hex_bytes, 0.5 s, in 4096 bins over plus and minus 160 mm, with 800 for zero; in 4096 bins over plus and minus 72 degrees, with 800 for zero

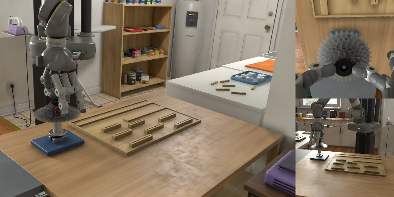R -268 368 997, 0 100 0, 69 0 -72, 31, tips 0 -30 158, 30 99 175, 0 25 160, -30 96 176. Base. Camera 529, 2 32 95, 100 -7 0

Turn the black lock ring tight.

7EF7FF80D804800E53E50800800800800800800800800800800800800800800800
